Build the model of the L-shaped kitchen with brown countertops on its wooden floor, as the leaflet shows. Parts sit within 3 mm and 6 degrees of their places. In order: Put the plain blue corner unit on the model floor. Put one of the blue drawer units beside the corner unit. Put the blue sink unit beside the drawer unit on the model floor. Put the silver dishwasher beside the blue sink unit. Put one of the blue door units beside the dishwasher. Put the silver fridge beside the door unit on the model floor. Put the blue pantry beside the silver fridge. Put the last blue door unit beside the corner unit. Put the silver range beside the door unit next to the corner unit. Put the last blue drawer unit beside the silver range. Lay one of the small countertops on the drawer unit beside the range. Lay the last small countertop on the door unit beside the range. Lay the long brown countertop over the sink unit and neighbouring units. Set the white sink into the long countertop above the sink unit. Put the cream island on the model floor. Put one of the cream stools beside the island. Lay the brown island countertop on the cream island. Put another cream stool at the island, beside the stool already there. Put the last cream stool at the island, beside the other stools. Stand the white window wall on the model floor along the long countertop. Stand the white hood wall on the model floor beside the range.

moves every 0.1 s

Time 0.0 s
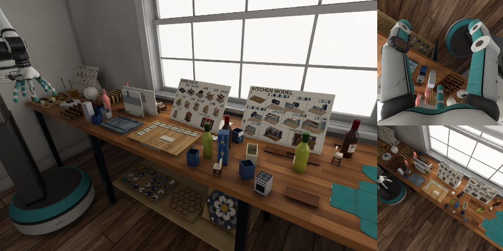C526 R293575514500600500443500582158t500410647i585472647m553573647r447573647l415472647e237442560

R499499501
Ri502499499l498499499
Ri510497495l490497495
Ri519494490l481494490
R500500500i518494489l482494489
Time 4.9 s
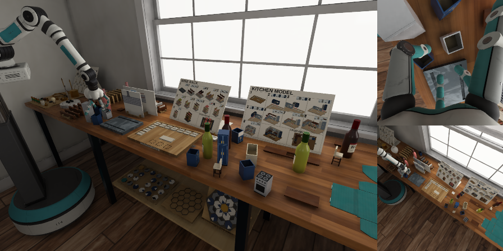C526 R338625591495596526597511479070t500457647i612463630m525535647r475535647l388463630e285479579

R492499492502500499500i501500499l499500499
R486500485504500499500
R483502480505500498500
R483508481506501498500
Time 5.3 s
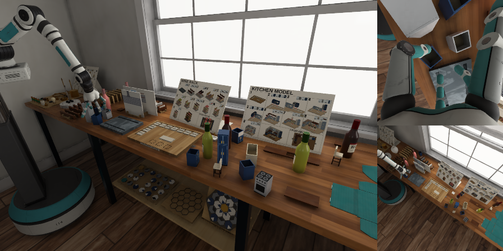C526 R333626585497595531597510480070t500457647i611464631m525535647r475535647l389464631e283478574

R489518488506501499500
R495526495505500499500
R499527499
R499523500t500503500m499498500r501498500
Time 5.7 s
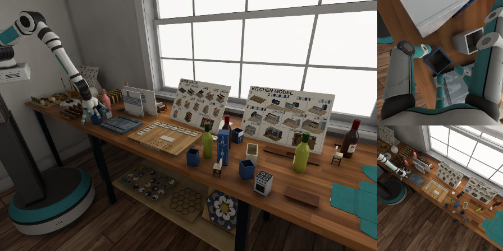C526 R331636583498593537597510480070t500457647i611464631m525535647r475535647l389464631e286486569

R499516500t500506500m497495500r503495500
R498510500t500509500m495493500r505493500
R499505500t500510500m494492500r506492500
Rt500506500m494492500r506492500
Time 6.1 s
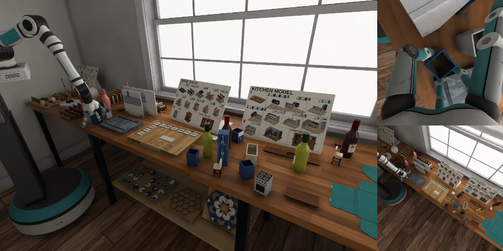C526 R331640583498593537598510480052t500467647i611464631m520528647r480528647l389464631e288490569

Rt500501500m497496500r500499500
Rt500505498i501500499m499498499r501497499l499500499
Rt500511496i499500501m497495497r504494497l501500501
Rt500516493i496501504m495491495r506490495l504501504
Ri494502505r506489495l506502505
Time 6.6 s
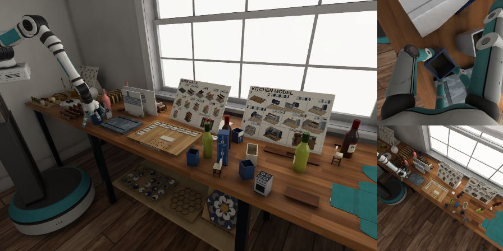C526 R331640583498593537597510480050t500468647i609464633m519527646r481528647l391464633e288491569

Ri493502506m495489496l507502506
R499498500i494502505r505489496l506502505
R499491500
R499483499i497501502r505488496l503501502
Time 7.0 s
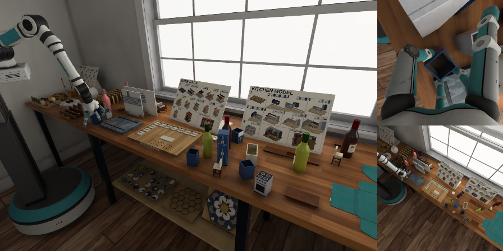C526 R331639583498593537597510480049t500468646i602467639m518527646r481528646l398467639e288489569

R501480498500501500500
R504480497500502500500
R510480494499505500500i497501502m496489496r504488496l503501502
R517481490499509501500
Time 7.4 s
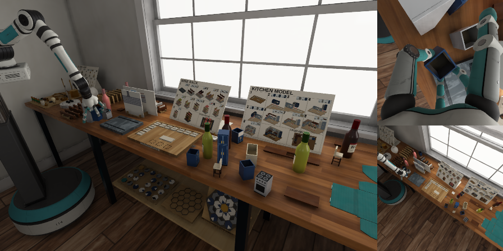C526 R333631581500593536597510476049t500468646i600467640m518527646r481527647l400467640e285483569

R527484484499513501500
R535488479499518500500
R542491475499522499500
R546493472499525499500
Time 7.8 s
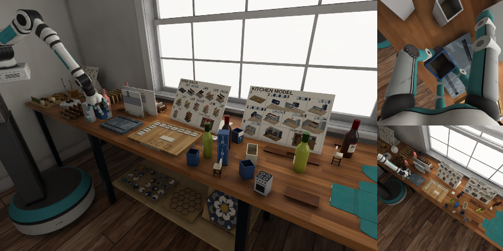C526 R348626573508594534587510452049t500468646i597468642m518527646r481527647l403468642e285485566

R547493472500525499500
R545494473500524499500i499500500m497488496
R539494476501520498500
R532494481501515498500i499501501
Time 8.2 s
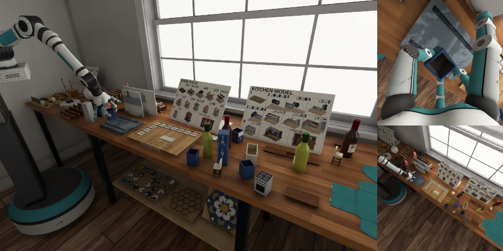C526 R368624561520593530566510426049t500468646i596469642m519527646r481527647l403468642e287492562

R524495485501510499500i497501502r503488496
R518496489500506499500
R509498494500503499500i500500499
Ri501500499m497488496
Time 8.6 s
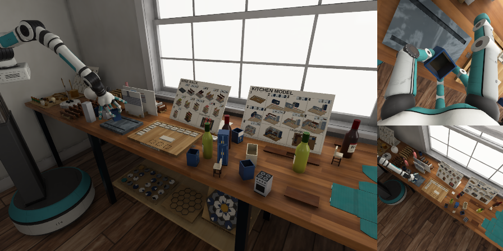C526 R377623556523593528558510419049t500468646i594470644m519526646r481527647l403468642e288497560

Ri499500500
Ri496501502
hold
hold
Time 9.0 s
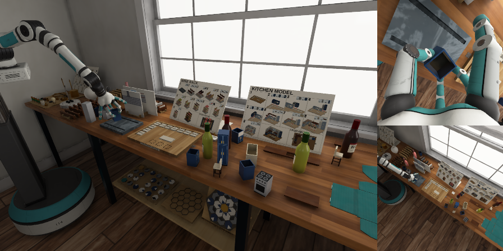C526 R376623556524593528558510419049t500468646i592470644m519526646r481527647l403468642e288497560

Ri498501501m498488496r503487496 B500497502
B500490506
B500481512
B499471519
